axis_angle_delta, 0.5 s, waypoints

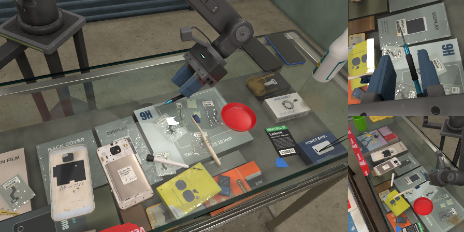R 494 -81 49, -45 -59 -67, -75 66 -8, 32. Camera 609 -551 537, -16 60 -79, 92 38 10

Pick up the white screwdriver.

position: 0.2 -1.4 0.4; rotation: 0.23 -0.58 -0.78 40.4; gripper: 3.2
